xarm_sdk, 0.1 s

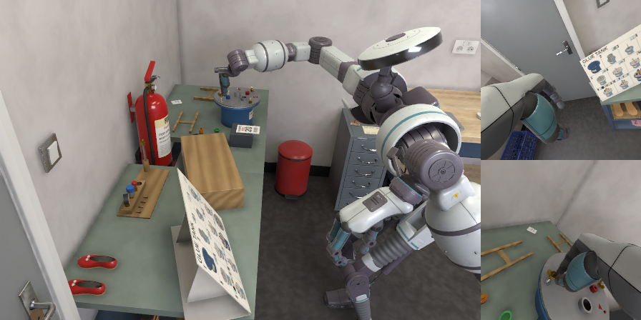R 647 -663 202, 4 -10 -99, 21 -97 11, 0, tips 22 50 153, 25 69 155, 8 56 79. L 417 593 383, 0 0 -100, -97 -26 0, 40, tips 21 -27 153, 30 -88 155, 6 -88 154. Base. Camera 721 1152 1006, -8 -83 -56, -100 7 3
right.set_servo_cartesian([647.3, -663.1, 202.0, 173.9, -1.1, 12.4])
right.set_gripper_position(0)
right.move_thumb(21.8, 50.2, 153.1)
right.move_index(25.1, 68.9, 155.2)
right.move_middle(8.5, 55.9, 78.8)
left.set_servo_cartesian([417.1, 593.1, 382.7, -179.9, 0.1, -75.2])
left.set_gripper_position(288)
left.move_thumb(21.1, -27.5, 153.2)
left.move_index(29.7, -88.3, 154.5)
left.move_middle(6.0, -88.1, 154.3)
base.move(0.0, 0.0, 0.0)

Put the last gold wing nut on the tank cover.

right.set_servo_cartesian([647.3, -659.8, 198.5, 173.9, -1.1, 12.4])
right.set_gripper_position(2)
right.move_thumb(24.2, 61.1, 149.7)
right.move_index(26.8, 56.9, 151.1)
right.move_middle(8.5, 56.0, 78.8)
left.set_servo_cartesian([417.2, 593.0, 383.0, -179.9, 0.1, -75.2])
left.set_gripper_position(290)
left.move_thumb(21.0, -27.0, 153.2)
left.move_index(29.7, -88.4, 154.6)
base.move(0.0, -0.1, 0.0)
